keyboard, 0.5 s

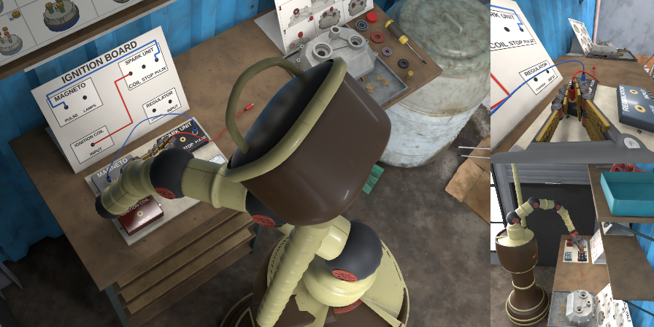R -110 1548 856, 51 21 83, 86 -2 -52, 12. Base. Camera 1619, 7 89 46, 100 -8 0

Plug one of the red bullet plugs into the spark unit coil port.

> f4 s1 x4
